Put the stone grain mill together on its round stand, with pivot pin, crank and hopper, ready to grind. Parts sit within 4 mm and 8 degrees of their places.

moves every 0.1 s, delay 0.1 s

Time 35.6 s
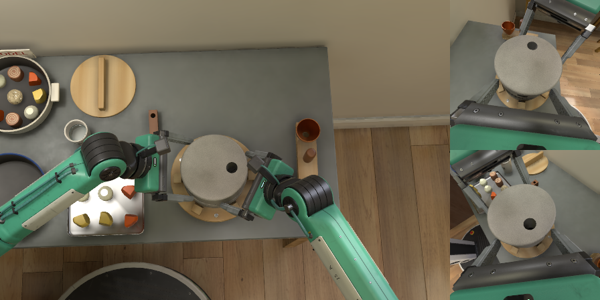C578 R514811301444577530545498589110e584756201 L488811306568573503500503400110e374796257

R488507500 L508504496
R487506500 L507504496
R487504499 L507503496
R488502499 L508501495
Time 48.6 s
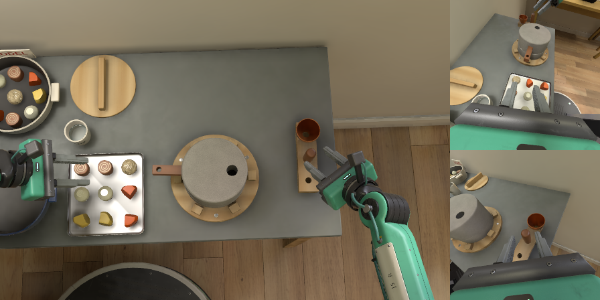C578 R556812313456566561580499560042e588750191 L431799303575566510513500401034e320782239

L481497498
L491499499500500499500
hold
hold
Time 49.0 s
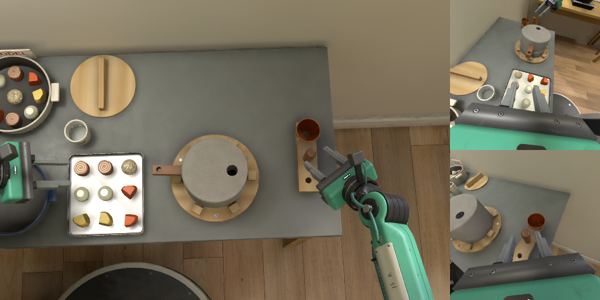C578 R556812314456566561580499560042e588750191 L426798303576564511514500401034e315779236

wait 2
R496500503
R492503508501501500500
R490508512
R490513512501500500500
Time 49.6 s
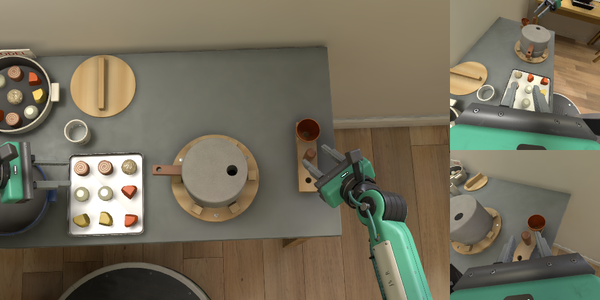C578 R554813316456566561581499559042e586753194 L426798303576564511514500401034e315779236

R493516507
R497515502
R500511499
R500507499
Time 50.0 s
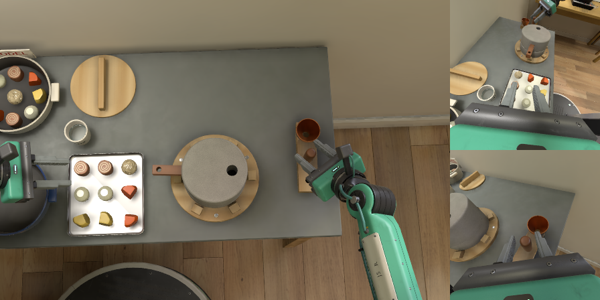C578 R552820319456565562581499559042e583758196 L426798303576564511514500401034e315779236

R499503499 L499499499
hold
R499499499
R500499499500500500470
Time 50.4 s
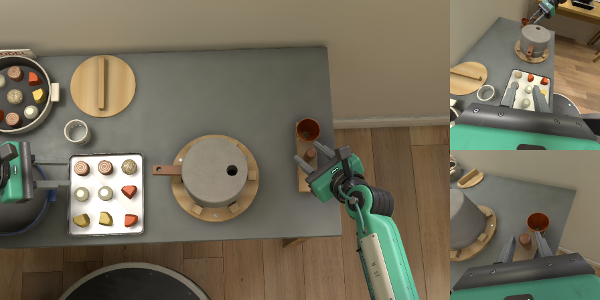C578 R552822319456565562581498559042e583758196 L426798303576564511514500401034e315779236

hold
hold
hold
R499498499
R499493499
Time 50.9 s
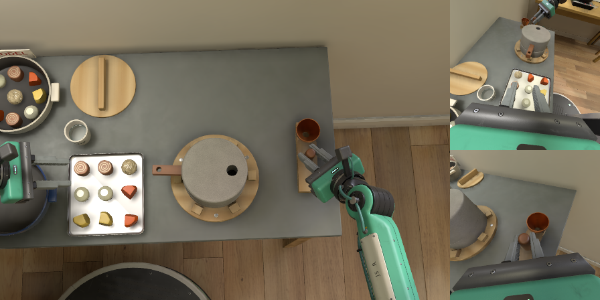C578 R553822319456565562581499559022e583758196 L426798303576564511514500401034e315779236

R499486499
R499478499
R497473499
R487467496
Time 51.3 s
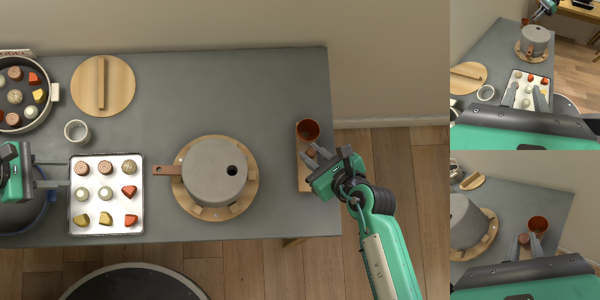C578 R552815319456565562581498559022e586754195 L426798303576564511514500401034e315779236

R476463492500499500500
R465463489
R458465487500498500500
R454469486
